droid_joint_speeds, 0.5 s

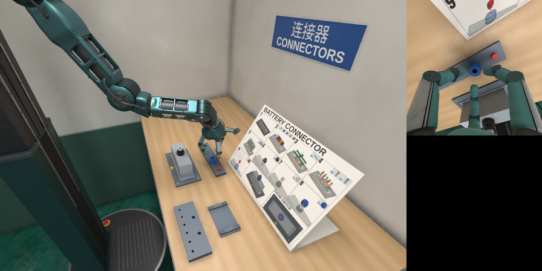R joints 19 22 61 35 -60 119, 532 -99 867, -1 1 -100, -86 -51 1, 41, tips 0 -29 152, 25 14 152, -25 14 152. Torso joints 834. Base. Camera 268 -743 1432, 27 78 -56, 94 -34 -2

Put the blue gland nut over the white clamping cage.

[0.00, 0.02, -0.07, 0.02, 0.04, -0.03, 0.72, 0.000, 0.000, 0.000, 0.000, 0.000, 0.000, 0.000, 0.000, 0.000, 0.000, 0.000, 0.000, 0.000]
